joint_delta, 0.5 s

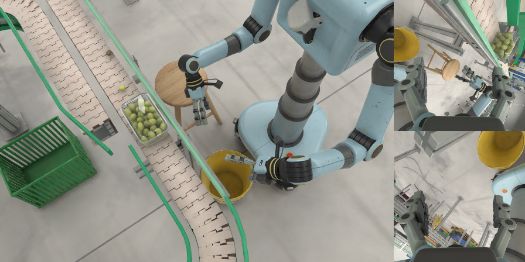R joints 9 -1 92 36 -90 42, 447 -95 796, 12 60 -79, -60 -59 -55, 104. L joints 14 21 111 57 -86 53, 502 193 970, 41 -61 -68, 41 -55 73, 104. Torso joints 489. Camera 760 459 2064, -18 -37 -91, -83 55 -6

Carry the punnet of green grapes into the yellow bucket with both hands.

R495528719577422802500 L685374413443387508500
